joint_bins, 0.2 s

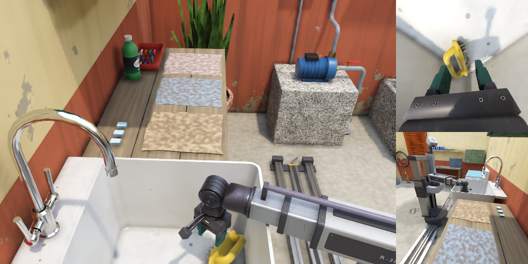R joints 19 61 58 0 -90 -73, 543 -165 715, 1 0 -100, 82 -57 0, 52. Torso joints 428. Base. Camera 550 457 1559, 4 -80 -60, -100 -5 0

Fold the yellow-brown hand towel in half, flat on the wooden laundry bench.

128 128 128 128 128 128 141 128 128 128 128
